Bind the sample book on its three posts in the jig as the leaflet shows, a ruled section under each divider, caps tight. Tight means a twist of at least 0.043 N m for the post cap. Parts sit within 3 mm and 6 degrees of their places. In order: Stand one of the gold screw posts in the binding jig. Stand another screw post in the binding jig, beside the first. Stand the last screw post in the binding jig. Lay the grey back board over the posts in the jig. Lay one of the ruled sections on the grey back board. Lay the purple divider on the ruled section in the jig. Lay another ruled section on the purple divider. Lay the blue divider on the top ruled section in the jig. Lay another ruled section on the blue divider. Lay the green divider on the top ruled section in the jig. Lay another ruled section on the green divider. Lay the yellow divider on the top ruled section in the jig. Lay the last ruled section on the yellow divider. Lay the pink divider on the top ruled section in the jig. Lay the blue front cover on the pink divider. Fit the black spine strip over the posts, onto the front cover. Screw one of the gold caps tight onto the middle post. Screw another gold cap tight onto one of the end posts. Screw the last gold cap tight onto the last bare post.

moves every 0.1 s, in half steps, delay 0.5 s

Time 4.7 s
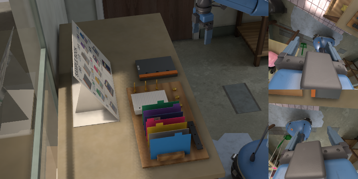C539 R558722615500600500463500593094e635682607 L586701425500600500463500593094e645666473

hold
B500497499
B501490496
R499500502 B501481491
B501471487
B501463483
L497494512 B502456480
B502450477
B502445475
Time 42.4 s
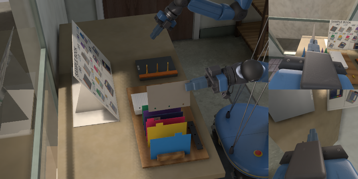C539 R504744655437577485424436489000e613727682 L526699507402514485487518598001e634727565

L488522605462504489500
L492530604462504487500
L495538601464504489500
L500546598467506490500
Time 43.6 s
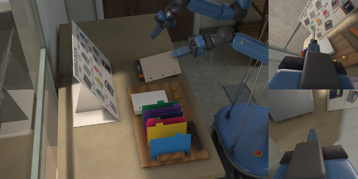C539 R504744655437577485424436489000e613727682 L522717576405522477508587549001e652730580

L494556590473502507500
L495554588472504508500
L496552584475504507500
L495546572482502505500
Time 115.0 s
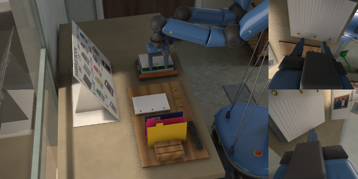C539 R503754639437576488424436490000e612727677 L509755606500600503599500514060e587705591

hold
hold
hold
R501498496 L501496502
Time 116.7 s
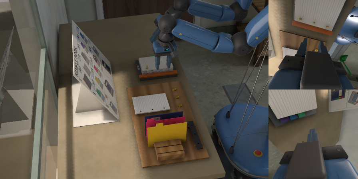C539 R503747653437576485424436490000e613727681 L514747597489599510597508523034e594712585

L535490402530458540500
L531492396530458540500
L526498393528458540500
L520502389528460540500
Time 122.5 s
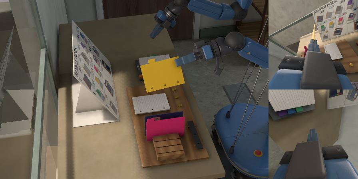C539 R503744657437576486424436490000e613727682 L522704547405524481498559581000e644730579

L499552594467504499500
L500552592467504499500
L498552591468504501500
L498554589470504504500
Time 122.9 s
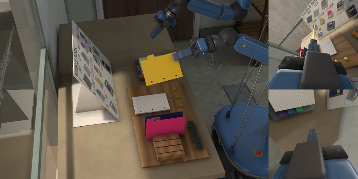C539 R503744656437576486424436490000e613727682 L522714568405523478505579560000e652730580

L497554589471504506500
L497554589473504507500
L495554586475504507500
L494552582475502507500
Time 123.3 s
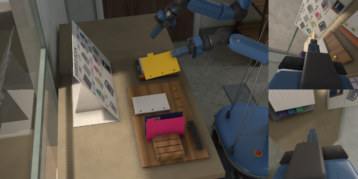C539 R503744656437576486424436489000e613727682 L522726589405519476509592538000e653730578

L496544570481502507500
L496534557488502505500
L495524544
L494516534498502499500
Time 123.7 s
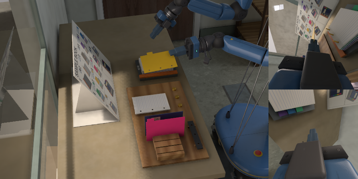C539 R503744657437576486424436490000e613727682 L522738610404509475505599516000e646730581

L494512525
L499508518
hold
L499500502
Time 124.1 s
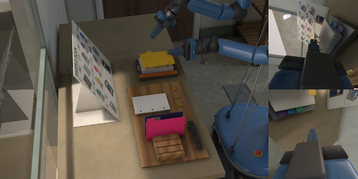C539 R503745657437576486424436490000e613727682 L521748625403500476500600501000e637728589

hold
hold
L500504500498498499500
L500508500
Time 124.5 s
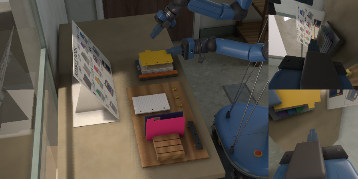C539 R503744657437576486424436490000e613727682 L520751632403500476500600500000e633727594

L500508500
L500508500
L500504500501500496500
L500502500502500492500
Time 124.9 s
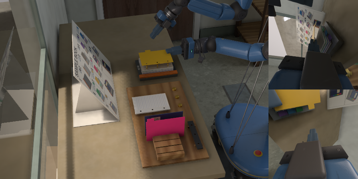C539 R503744657437576486424436490000e613727682 L520751632403500476500600500000e633727594

L500502500503500490500
L500502500503500490500
L500502500503500490500
L500502500503500490500
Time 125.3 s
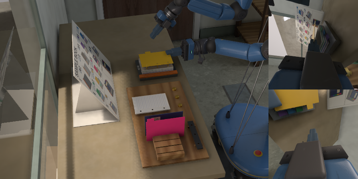C539 R503744657437576486424436490000e613727682 L520753632403501476501600500000e632727595

hold
L500500500501500498500
hold
hold
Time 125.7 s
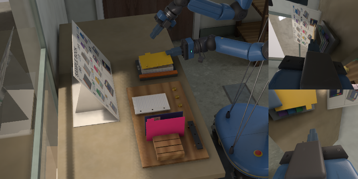C539 R503744657437576486424436490000e613727682 L520754632403508476508600502000e633727594

L500498500500500500512
hold
hold
hold
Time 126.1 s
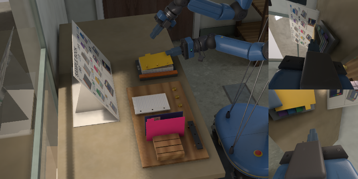C539 R503744657437576486424436490000e613727682 L520754632404512476512599503000e633727594

L502500501
hold
hold
hold
L509500511500506500500
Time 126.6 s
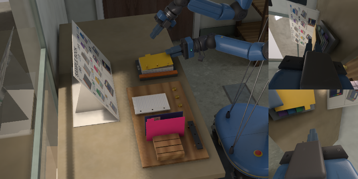C539 R503744657437576486424436490000e613727682 L520754632404512476512599503012e633727594

L516500524500512500500
L520498531500514500500
L521498527501514498500
L516496509502510494500
R501500496 L511490484503506488500
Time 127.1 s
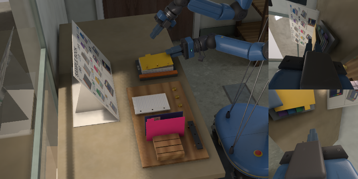C539 R503744657437576486424436490000e613727682 L520754633404512476512599503012e633727594

R499500481 L512484453505502476500
R499500462 L513478429505500468540
R499500441 L505478412506500460540
R498502422 L494486400507500454540
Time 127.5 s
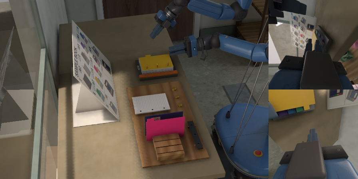C539 R503744657437576486424436490000e613727682 L525754638402513486513599502012e637728591

R494502415 L483496397507500454538
R495504411 L474504398507500454500
R495504411 L467508400507502454500
R493504410 L467508400507502456500
